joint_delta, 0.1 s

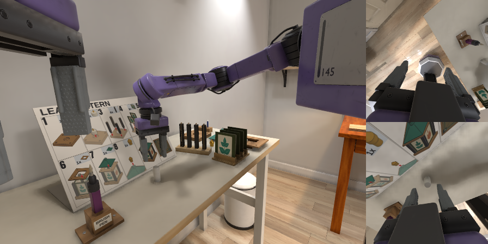R joints 65 47 106 93 -73 -107 142, 533 -225 92, 0 1 -100, -90 -44 0, 51. L joints 143 7 19 85 1 -73 41, 561 175 277, 0 0 -100, 0 -100 0, 94. Torso joints 790. Base. Camera 442 328 319, -1 -98 -22, -100 2 -5

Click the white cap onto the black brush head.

R489499495495482520489500 L500500500501500500500500 B500500500
